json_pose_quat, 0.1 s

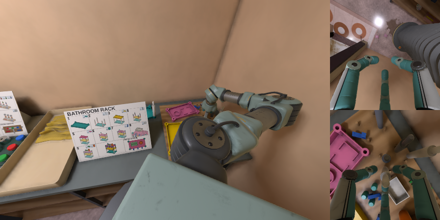R 14 -750 99, -2 -36 -93, -85 50 -18, 41, tips 0 -29 146, 25 14 146, -25 15 147. L 299 324 361, 0 0 -100, 0 -100 0, 34, tips 0 25 146, 21 -12 147, -21 -12 147. Base. Head -67 43. Camera 54 -77 679, 29 -68 -68, -92 -39 0
{"right": {"position": [0.014, -0.750, 0.099], "rotation": [0.097, 0.473, -0.861, 0.157], "gripper": 0.041, "thumb": [0.000, -0.029, 0.146], "index": [0.025, 0.014, 0.146], "middle": [-0.025, 0.015, 0.147]}, "left": {"position": [0.299, 0.324, 0.361], "rotation": [0.000, 1.000, 0.001, -0.001], "gripper": 0.034, "thumb": [0.000, 0.025, 0.146], "index": [0.021, -0.012, 0.147], "middle": [-0.021, -0.012, 0.147]}, "base": [0.000, 0.000, 0.000], "head": [-1.166, 0.745]}

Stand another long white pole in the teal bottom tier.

{"right": {"gripper": 0.032, "thumb": [0.000, -0.024, 0.146], "index": [0.021, 0.012, 0.146], "middle": [-0.021, 0.012, 0.147]}, "left": {"thumb": [0.000, 0.025, 0.147], "index": [0.022, -0.012, 0.147], "middle": [-0.022, -0.012, 0.147]}}
